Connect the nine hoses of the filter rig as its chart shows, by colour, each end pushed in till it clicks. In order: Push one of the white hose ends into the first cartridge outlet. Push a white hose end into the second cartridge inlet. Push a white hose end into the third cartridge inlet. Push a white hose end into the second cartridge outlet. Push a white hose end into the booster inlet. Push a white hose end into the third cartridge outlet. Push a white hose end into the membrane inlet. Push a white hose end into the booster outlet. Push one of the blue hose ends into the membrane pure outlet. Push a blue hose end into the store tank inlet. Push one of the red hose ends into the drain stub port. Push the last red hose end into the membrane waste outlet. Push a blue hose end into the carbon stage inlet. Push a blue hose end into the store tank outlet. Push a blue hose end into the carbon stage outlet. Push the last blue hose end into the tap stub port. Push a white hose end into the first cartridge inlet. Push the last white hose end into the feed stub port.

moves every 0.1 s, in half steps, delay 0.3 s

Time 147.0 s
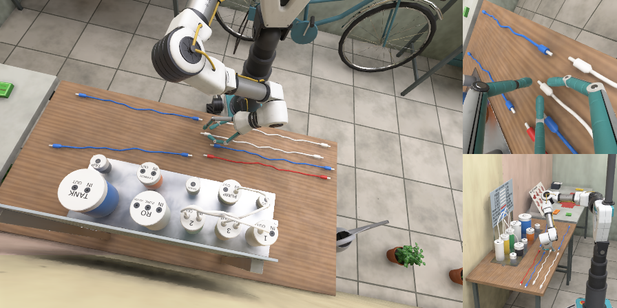C567 R503719363429569512568572489030t500478700i518510699m482511699e483613355

R504518500t500505500i496498500m504498500
R506514501t500505500
R506510501t500504499i495497499m505500499
Rt500509497i488495496m511498497
Rt500500501i500503500m500506501
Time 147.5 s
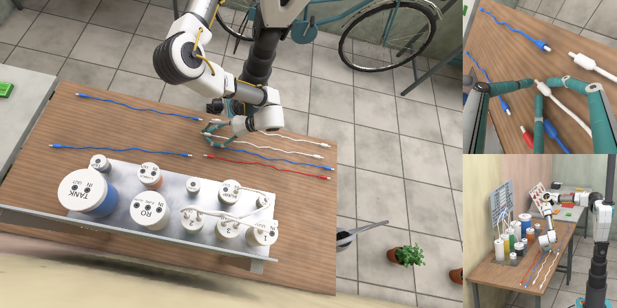C567 R502724362428568512567573489022t500482700i516508699m484506699e483616355

Rt500500501i501504501
Rt500499500i497501500m503505501
Rt500508497i490497497m511500497
Rt500513495i483493494m517496494
Ri482492494m517496494
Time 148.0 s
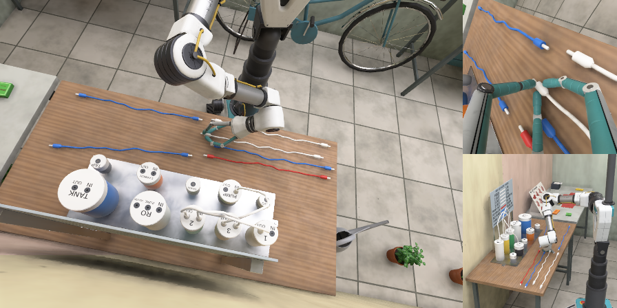C567 R503725361428569511568573488014t500485700i512505698m487501698e484617355

R501496504i482492493m517496494
R501492504i483493493
R502482502
R502474502t500507498i482493493m518496494
R502464502m518496493
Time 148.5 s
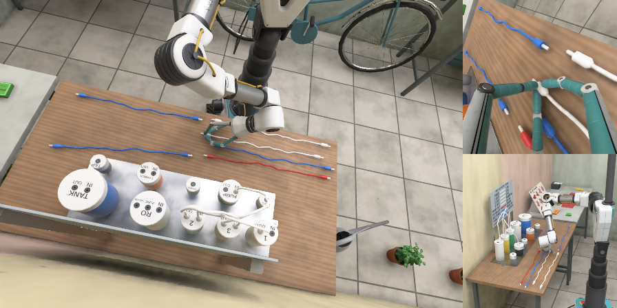C567 R503725362428569511568573489009t500490697i511504698m489500697e484617355

R502462502m519496493
R502470502t500505498
hold
Ri482492492
hold
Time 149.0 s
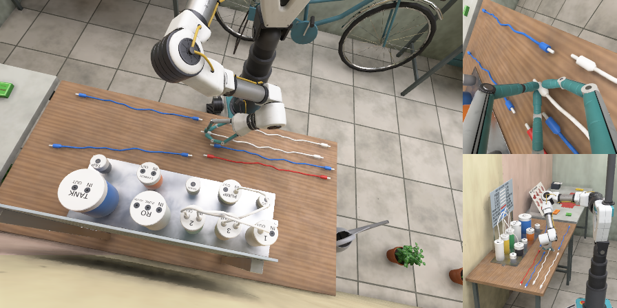C567 R503720362428569511568573489007t500492697i510505698m489501698e482614356

Rm519497493
Rm520497493
Ri481493492
Rt500505499
hold
hold
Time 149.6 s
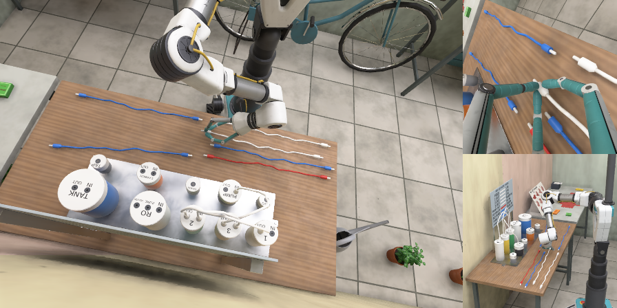C567 R503718362428568512568573489007t500492697i511504698m489501698e482613356

hold
hold
Ri480493492m521497493
Rt500504499
hold
R502492502m521498492
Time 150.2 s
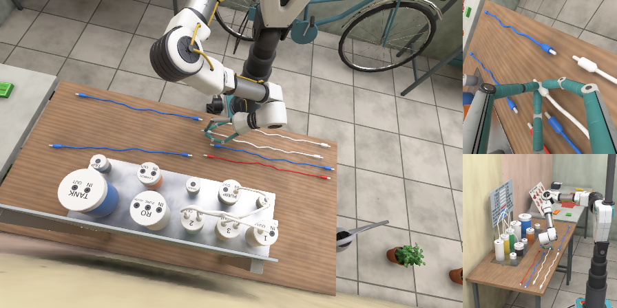C567 R503718362428568512568573489007t500492697i510505698m489501698e482613356

R498472502500502498500
R490450503499504492500e456458513
R459432507498508484500i481493492e407438535
R426428513495512475500e359428565
R395432519494516469500i480494492
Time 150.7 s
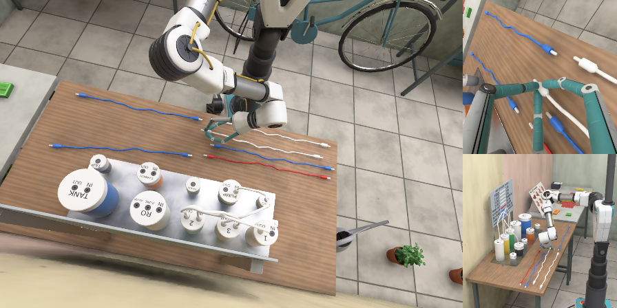C567 R502716362428569512568573489007t500492697i510505698m489502698e482612356

R381438518490518463500i479493491m521498492
R383440504491518459500e294486680
R391438485489518458500t500503499i480493492
R408434460487518458500i480494492m520499493
R425432440485520460500
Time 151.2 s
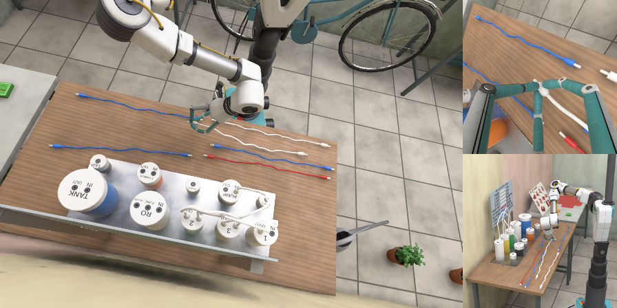C567 R489705364442580514578560480007t500492697i510505698m490502698e454599370

R445434427485520460500m521499492
R455436420485520460500
R466438415483518462500
R472440414481518461500t500502499
R478444413481518461500
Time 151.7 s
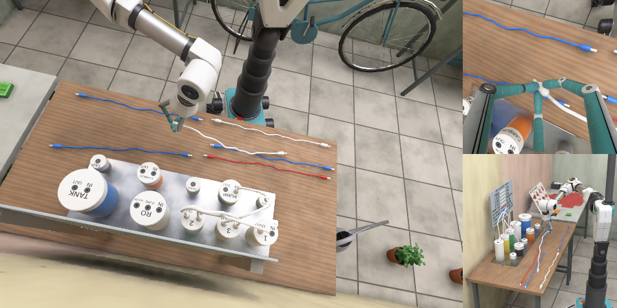C567 R471693354474596512589528464008t500492697i511506698m490503698e426600404

R480444413479520461500
R480446413479520461500t500502500i479494491
R480446413477520461500
R481446411475518461500
R481446407474518463500
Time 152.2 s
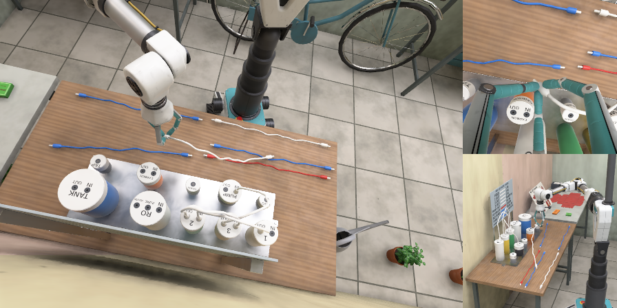C567 R468683337500600502587501451008t500492697i511506698m490503698e421600414

R481448405474518463500
R482450401474520463500t500501500e505492493
R483458395472520464500e506490481
R487468390472518466500e512486471
R495482391473516471500
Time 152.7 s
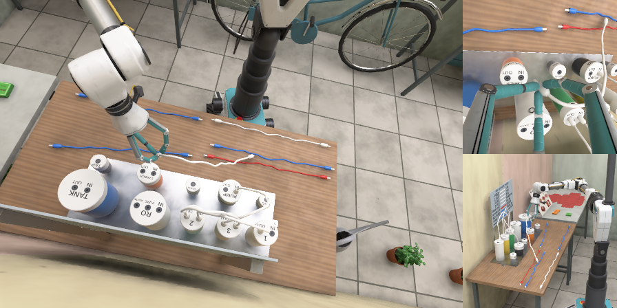C567 R465672317526595485576470443008t500492697i511506698m490503698e420600417

R501496395477514475500
R509510408482512482500i478494491
R513520423486510486500
R519530442
R521534460i478495491
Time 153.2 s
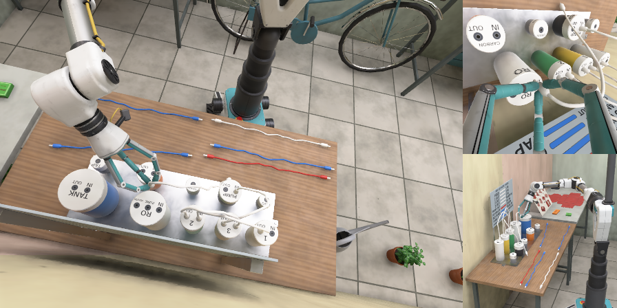C567 R464666293544583465560444442008t500492697i511506698m490503698e423598411

R519534474
R516528486498500500500
R513518494
hold
hold
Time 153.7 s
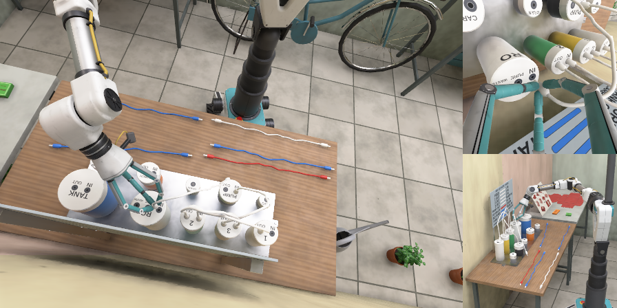C567 R467673280547578458553437443008t500492697i511506698m490503698e427598402

hold
hold
hold
hold
hold
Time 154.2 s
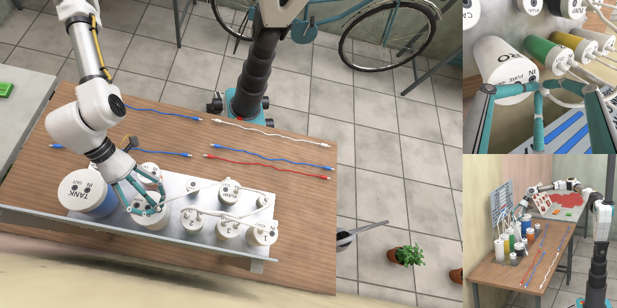C567 R468675279547577458554437444008t500492697i511506698m490503698e428599400

R503494504
hold
hold
R501496504
hold
Rm522499492
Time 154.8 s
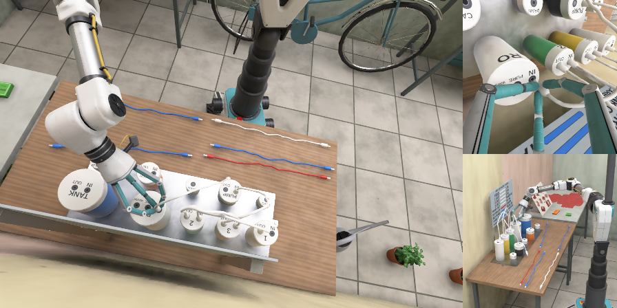C567 R468675279547578458554437444008t500492697i511506698m490503698e428599400

hold
hold
R502500502
R502504502498500502500
R502508502
R502510502
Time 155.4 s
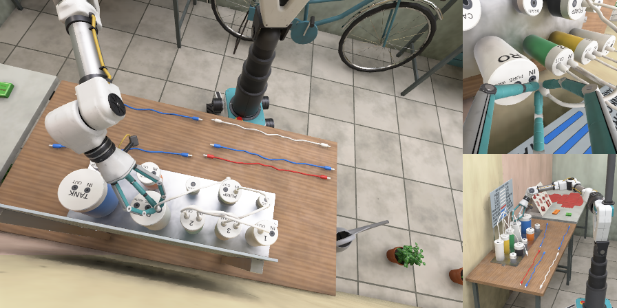C567 R468674279547577458554437444008t500492697i511506698m490503698e428599400

R501508504
R502506502
R504502502
hold
hold
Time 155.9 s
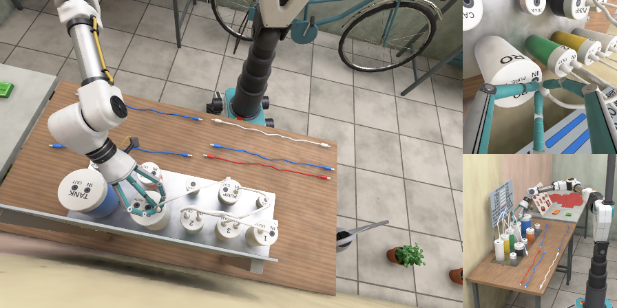C567 R468677279547577457554437444008t500492697i511506698m490503698e428600400

hold
hold
R501502504i474492489m525496490
R501506504t500503499i473492488m526496489
R500512504m525496490
R500514504i475493489
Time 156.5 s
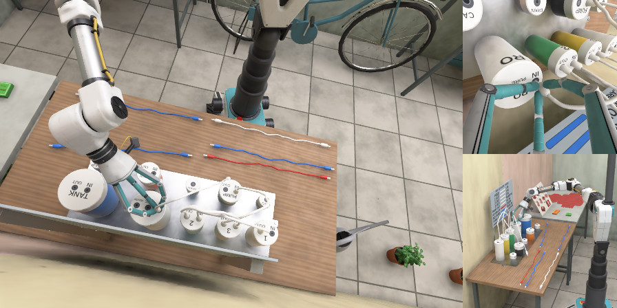C567 R468677279547577457554437444008t500492697i511506698m490503698e428600400

R501516504m525497490
R501514504t500501500i475492489
R501514504
hold
R504500502
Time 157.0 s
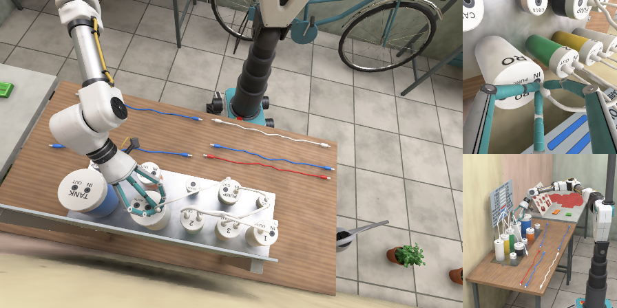C567 R468678279547577457554436445007t500494697i510508698m490504698e428600400

R506496501i481493492m518495493e503494492
Ri493498498m507499498
Rt500499500i500501500m500501500
R504498502t500499500i501501500m499501500
Rt500498500i501501500m499501500
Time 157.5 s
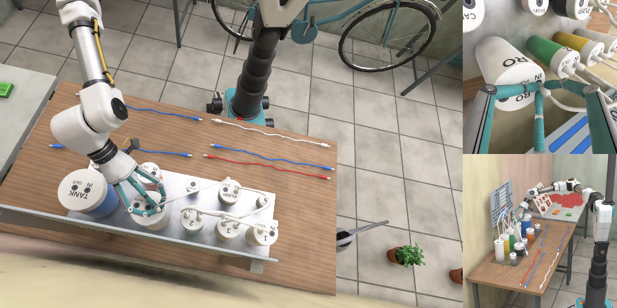C567 R468679279547577457554436445007t500494697i511508698m490504697e428600400

Rt500497500i501502500m498502500
hold
Rt500498500m499501500
R504494502500500502500m501500500
R506486501507498509500
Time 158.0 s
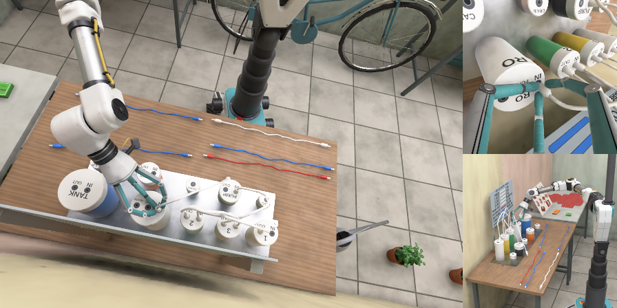C567 R468679279547577457554437444012t500492697i513509698m488505698e428600400

R508480497514496518500
R513472494521494525500
R513472494523494529500
R513470494522494531500t500501500
R513472496522494531500
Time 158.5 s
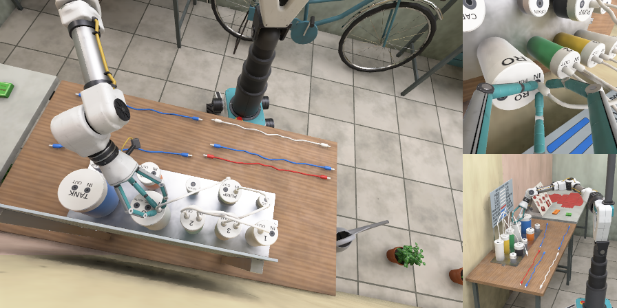C567 R468678279545579459556439444015t500489697i514510699m488506698e429598398

R508478497515496522500i499499500
R506486499i498498500
hold
Rt500495502i501498501m500502502
Ri499497501m501500502
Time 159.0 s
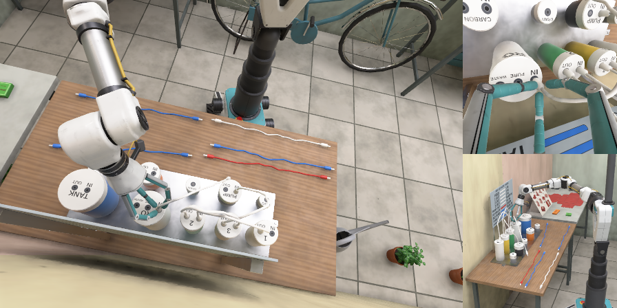C567 R469674278529592475569462438015t500489697i514510698m488506698e437592388

Ri498498501m502500501
Ri496498500m504498500
Ri496498500m505498500
Ri496497500m504498500
Ri496497500m504497500
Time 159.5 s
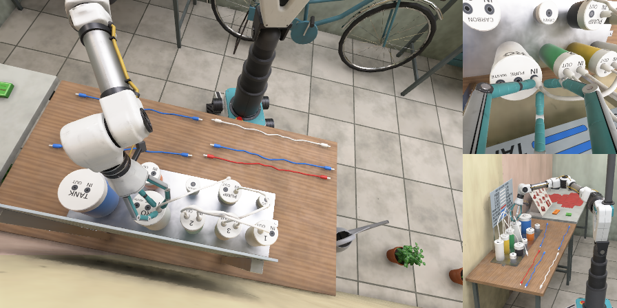C567 R469673278527593476570464438015t500485699i512507699m488506700e438592387

Ri499500500m504497500
Rt500501500i497498499m503499499
Rt500507498i489495496m510495496
Rt500514495i481490491m517490491
Rt500518493i475487488m523487488
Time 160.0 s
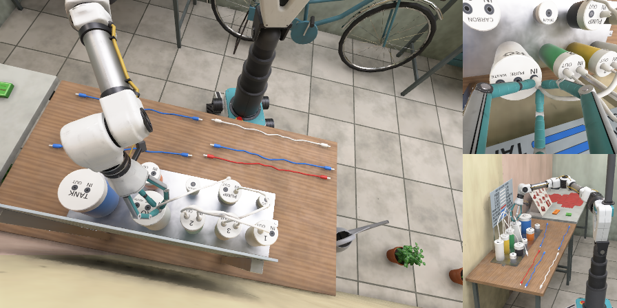C567 R469673278527593476570464438010t500484699i509504700m493504700e438592387

Rt500510496i482491492m517491492
R501506504t500503500i489495496m510496496
R500512504t500502500i490496496m509496496
R497518506
R495524505
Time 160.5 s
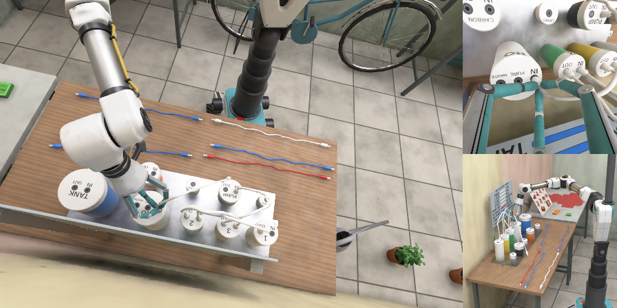C567 R469673278527593476570464438004t500490697i508503699m494502699e438592387

R495528505e503508494
R495532507e503506494
R497534508
R497536508
hold
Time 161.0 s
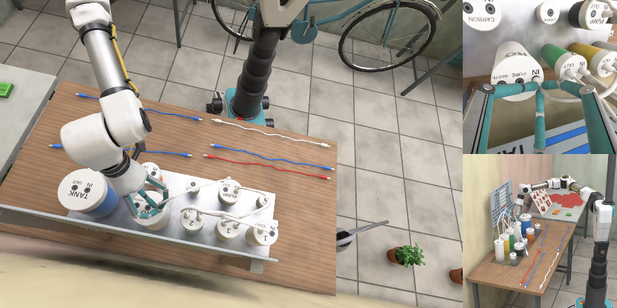C567 R469674278527593475570463438005t500491697i508505699m493505699e437592387

hold
hold
R500506504
R502488502t500499501i490492497m509492497
R504486502t500496501i495495498m505495498
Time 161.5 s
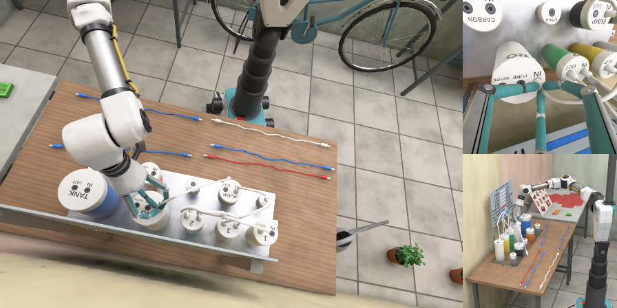C567 R469676279527593474570463439005t500493696i508507699m493506699e437592387

Rt500491502i503500500m496501500
R501490504t500489502i509505500m490505500
Rt500491502i510505500m489506500
Rm492504501
Ri503501500
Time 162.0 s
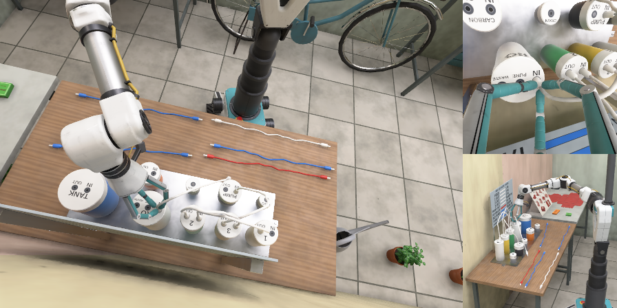C567 R469675278527593476570464438010t500486698i509506699m492505699e438592387

hold
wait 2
R495486511t500499500i500501500
R486474518
R474460529
R469450537500502500500
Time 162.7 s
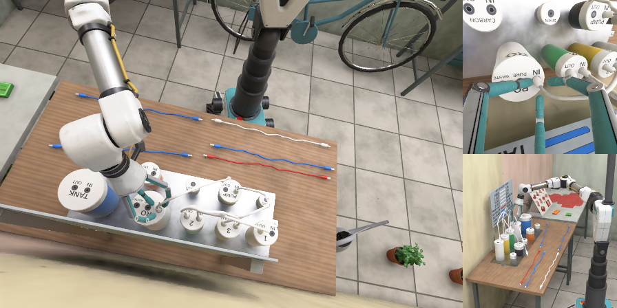C567 R469674278527593476570464438029t500480699i518510699m482510700e437591387

R468446546502514496500
R475448557505526493500
R494462564508538487500
R516480566508544485500e462512564
R533500562508546483500e466516560
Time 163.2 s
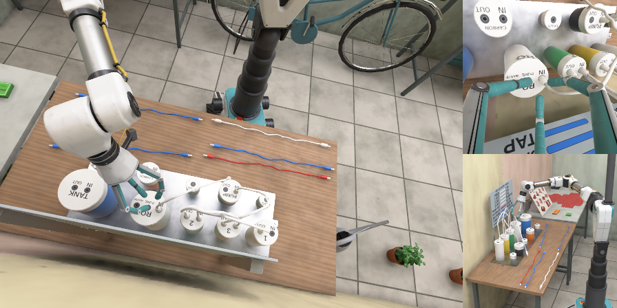C567 R464669283527593476569464438030t500479700i518511699m482510700e433591393

R544512556506548483500e471518555
R546518550506548483500
R547520544504548480500
R545522542504548480500
R545522540502548480500
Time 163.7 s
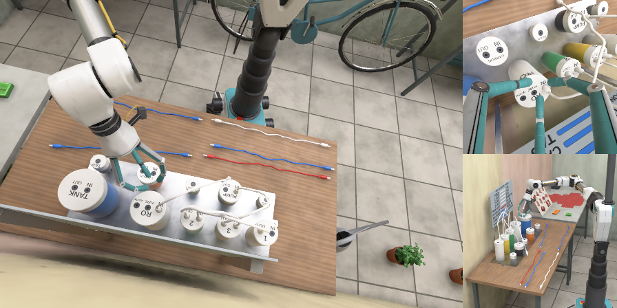C567 R466664295528592472543461418030t500479700i518511699m482510700e425593406

R544522538500548480500
R544524536498546480500
R544526534498546480500
R544526534496546479500
R544526532496548479500
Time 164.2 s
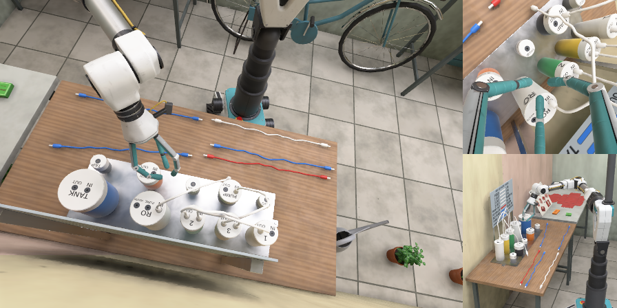C567 R474668302529589465511460409030t500479700i518511699m482510700e421598415

R543528529495548479500
R545528526494548481500
R543530523492548481500
R546530522490548481500
R546532522488546480500
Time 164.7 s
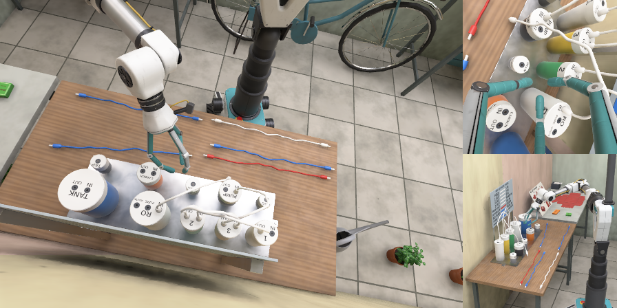C567 R483674308527584453472460413030t500479700i518511699m482510700e419604422

R548532520488546480500
R550532520486546480500
R552530519486546482500
R552530519484546484500e516522456
R552530519482546484500
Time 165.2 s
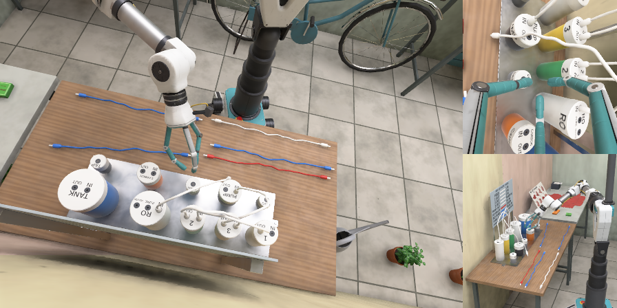C567 R491680311519577440440461430030t500479700i518511699m482510700e419606423

R552530517482548484500
R554530517480548485500e538554420
R557528515479546487500e546570417
R552526517481540490500e549580429
R545520514483534492500e544592453
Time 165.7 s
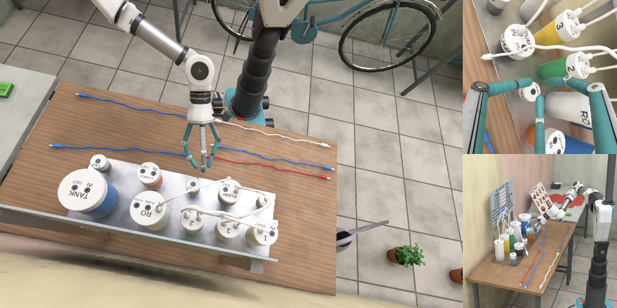C567 R500687314506569428417463458030t500479700i518511699m482510700e423610411

R537518513487528494500e541606477
R537522511487530494500e549632492
R545526512483534494500e569660498
R553532515480540496500e594680504
R558536517478544497500e620686511
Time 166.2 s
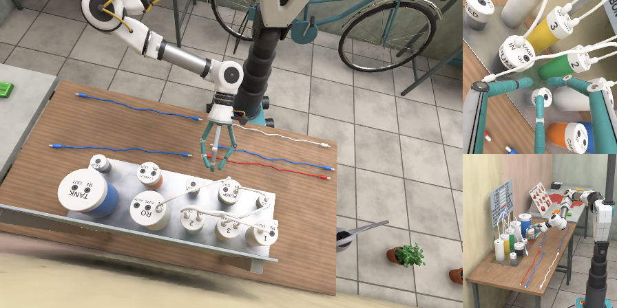C567 R509692316490560421407466486030t500479700i518511699m482510700e432627397

R562540520476546497500e638678521
R568542520474548499500e653666531
R572546519474548501500e664652540
R576550517475548503500e677638554
R573558515477544503500e679620570
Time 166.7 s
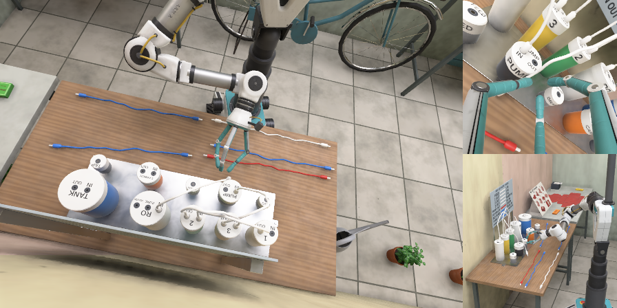C567 R518698317470550419406470516030t500479700i518511699m482510700e452661397

R561564510479538504500e668600589
R540566503483530504500e640576594
R509558495e587548579
R489542493e538524553
R483524492e505510529
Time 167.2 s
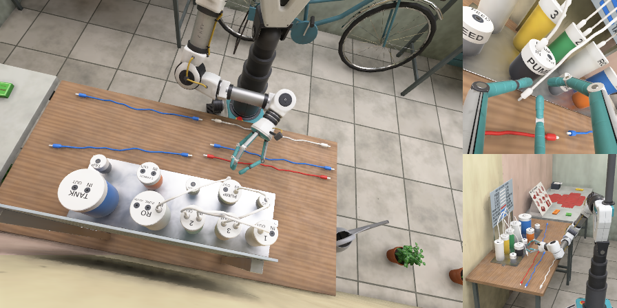C567 R530708320445537425417475549030t500479700i518511699m482510700e488689408

hold
hold
hold
R502496502
hold
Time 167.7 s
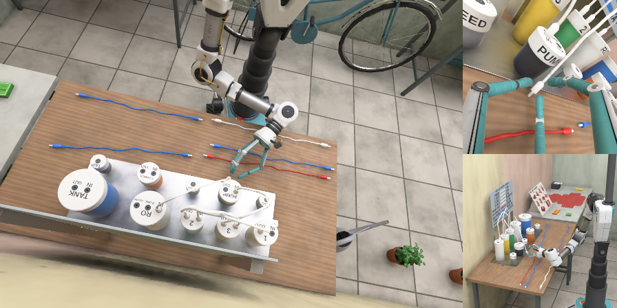C567 R530716319438533429421476557030t500479700i518511699m482510700e499696419

hold
R504482500504494499500e497502510
R506468499510486497500e493506523
R508460497519476494500e491510541
R508464497525466493500e489512553
R506468497527462493500e485510553
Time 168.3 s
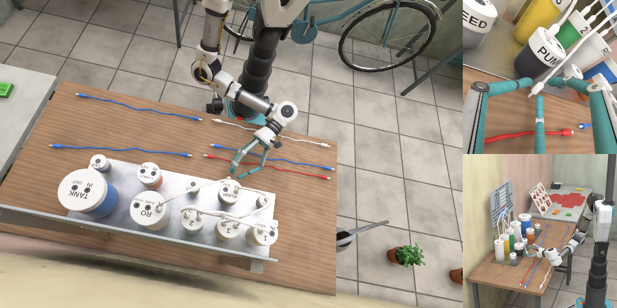C567 R530715319440534428420476555030t500479700i518511699m482510700e499696420

R502472496529460493500
R500472498529460495500
R500474498529458497500
R502476500528458499500
R500476500528458501500
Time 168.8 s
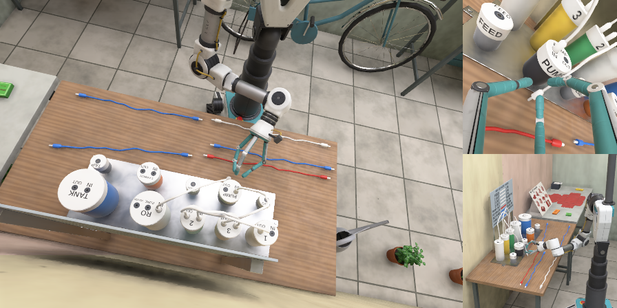C567 R532710318457549424410473533030t500479700i518511699m482510700e497698428

R500476502528458503500e443478473
R498476502528456503500e442474467
R498478504528456505500e442472465
R496478503527456507500e444470463
R495478505525456507500e446468461
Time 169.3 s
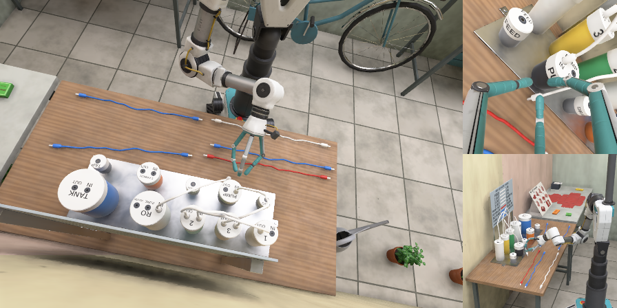C567 R533706317482566427405469496030t500479700i518511699m482510700e487695426

R493480505525456509500e435456454
R495482507525456509500e435452454
R493482507525456511500e439452454
R493484507523456511500e449456459
R493486509521454513500
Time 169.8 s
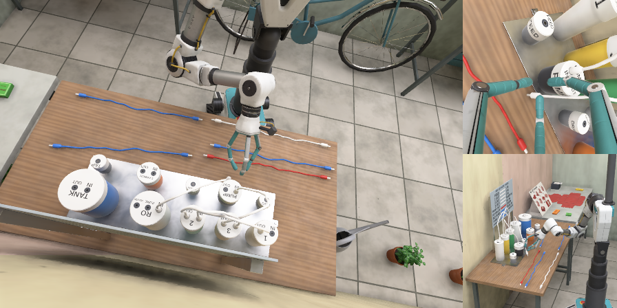C567 R533703319499578437413468462030t500479700i518511699m482510700e475689419

R491490509521454513500
R491494509521454513500
R491498509518454514500
R491504507518454514500
R490508503516454514500
